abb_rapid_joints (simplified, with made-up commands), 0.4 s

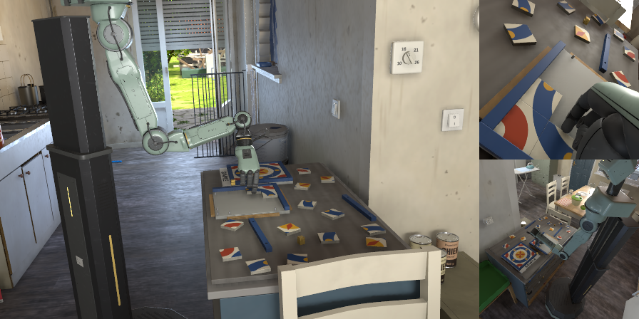R joints 39 9 96 -25 -105 87, 392 -341 45, 14 16 -98, -65 -73 -22, 37, tips 20 18 138, 20 96 139, 8 52 87, -13 49 78. Torso joints 787. Base. Camera -810 -1398 617, 70 65 -27, 67 -74 -5
MoveAbsJ [38.6,9.1,95.6,-25.4,-104.7,86.6], v10, fine, tool0;
g_MoveTo 37.2;
Set_thumb [19.8,17.9,137.7];
Set_index [19.8,96.0,138.6];
Set_middle [7.9,52.5,87.5];
Set_ring [-13.0,48.7,77.9];
Set_torso [786.9];
Set_base [0.0,0.0,0.0];

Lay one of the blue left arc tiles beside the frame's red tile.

MoveAbsJ [38.3,9.8,97.2,-27.8,-106.2,84.2], v50, fine, tool0;
g_MoveTo 36.4;
Set_thumb [19.6,18.5,137.4];
Set_index [20.0,93.9,138.7];
Set_middle [7.9,52.5,87.6];
Set_ring [-13.5,49.0,77.7];
Set_base [-0.1,0.0,0.0];
